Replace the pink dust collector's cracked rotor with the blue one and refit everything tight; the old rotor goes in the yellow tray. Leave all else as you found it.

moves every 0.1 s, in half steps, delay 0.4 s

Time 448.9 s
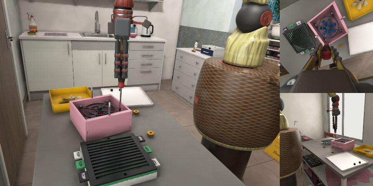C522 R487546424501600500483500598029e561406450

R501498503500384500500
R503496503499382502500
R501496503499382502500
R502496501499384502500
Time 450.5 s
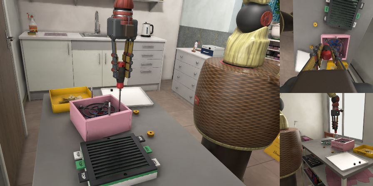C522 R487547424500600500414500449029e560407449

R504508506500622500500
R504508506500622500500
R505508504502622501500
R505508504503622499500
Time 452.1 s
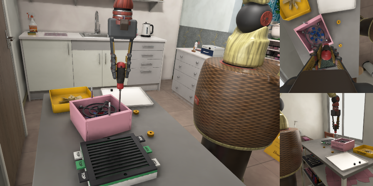C522 R486547424500600499600500509029e560407449

R506508502500572500500
R506508502
R506508502500506500500
hold
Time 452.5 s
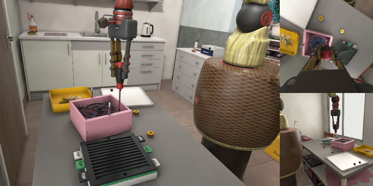C522 R486547424500600499570500428029e560407449

hold
R505500504500492500500
R505494504500476500500
R505492504500438500500
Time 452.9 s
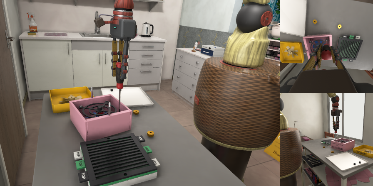C522 R487547424500600500553500415029e560407449

R506492502500402500500
R506494502500386500500
R504496502499384502500
R503498503499384502500
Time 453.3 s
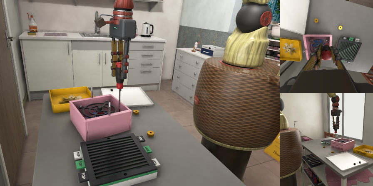C522 R486547424500600500565500424029e561407449

R503496503500382500500
R501496503500382500500
R501498503500384500500
R501498503500384500500
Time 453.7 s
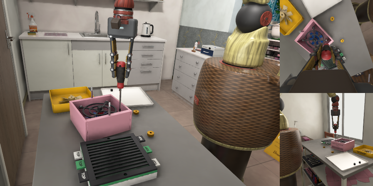C522 R487546424500600500600500498029e561406450

R503496503500382500500
R503496503502382501500
R503496503502384501500
R503498503500384500500
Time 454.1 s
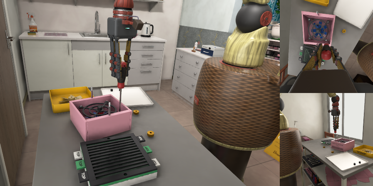C522 R487546424501600499565500576029e561406450

R503498503500382500500
R501498503499382502500
R501498503499382502500
R501498503500384500500
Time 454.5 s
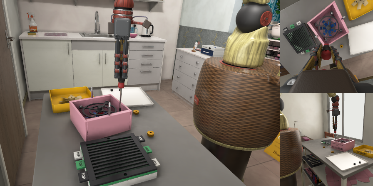C522 R487546424501600500483500599029e561406450

R501498503500384500500
R502498501499382502500
R502498501499382502500
R504498502499384502500
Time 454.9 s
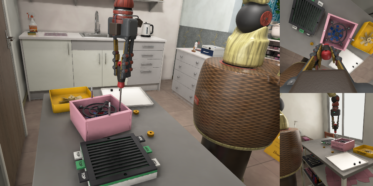C522 R487546425501600500413500549029e561406450

R503498503499392502500
R501504503500432500500
R501510503502476501500
R503508503502496501500
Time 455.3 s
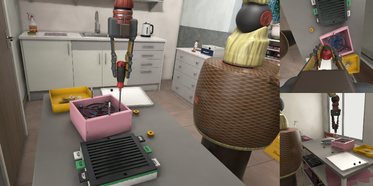C522 R487546424500600500407500464029e561407449

hold
hold
hold
R503508503502550501500
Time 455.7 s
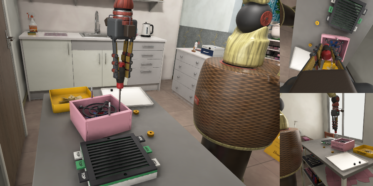C522 R487547424500600500429500430029e561407449

R503508503502600501500
R505508504502620501500
R505508504502622501500
R505508504502622501500
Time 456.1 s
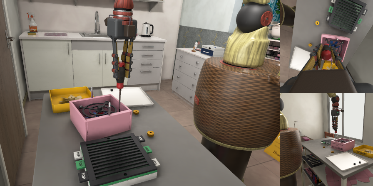C522 R487547424500600500426500432029e560407449

R504508506502622501500
R504508506502622501500
R505508504502622501500
R505508504502620501500
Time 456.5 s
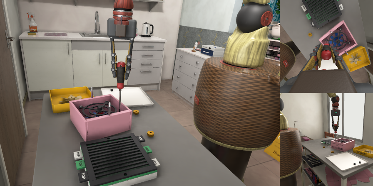C522 R487547424500600500401500513029e560407449

R505508504503620499500
R505508504503622499500
R505508504502622501500
R505508504502622501500
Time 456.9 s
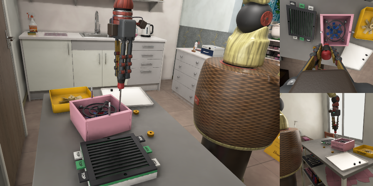C522 R487547424501600500449501586029e560407449

R505508504502622501500
R505508504503622499500
R505508504503622499500
R505508504502622501500
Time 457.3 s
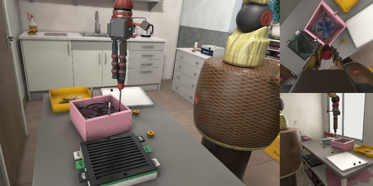C522 R487547424500600499535500594029e560407449

R505508504502622501500
R505508504500622500500
R505508504500622500500
R505510504501622498500
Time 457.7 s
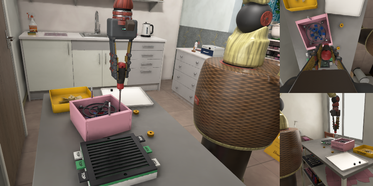C522 R486547424500600499595500531029e560407449

R503510503501612498500
R506510502502572501500
R506510502502528501500
hold
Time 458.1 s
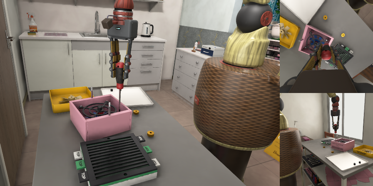C522 R487547424500600499583500445029e560407449

hold
R505502504500492500500
R505494504500476500500
R505494504500438500500
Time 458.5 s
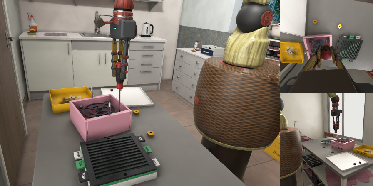C522 R486547424500600500553500415029e560407449

R506494502500402500500
R506494502502386501500
R506494502500384500500
R505494504500384500500
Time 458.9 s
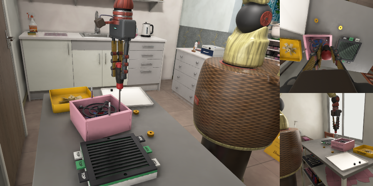C522 R486547424500600500565500424029e561407449

R503496503500384500500
R503498503500382500500
R501498503500382500500
R503498503500384500500
